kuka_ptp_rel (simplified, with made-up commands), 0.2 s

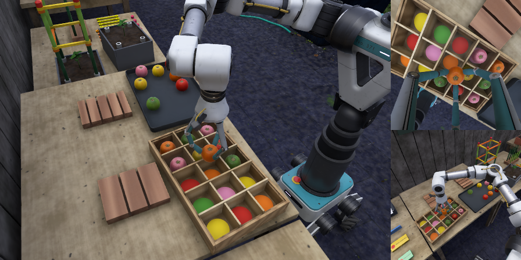R joints 115 30 -105 83 -75 86 -38, 600 -81 108, -1 -1 -100, -4 -100 1, 41, tips 0 -27 199, 23 14 199, -24 13 199. Torso joints 242. Base. Camera 927 349 736, -38 -59 -71, -84 54 1

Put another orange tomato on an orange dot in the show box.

PTP_REL {A1 -1.92, A2 -0.46, A3 -0.40, A4 0.35, A5 -1.45, A6 -2.08, A7 0.71}
GRIP(26.9)
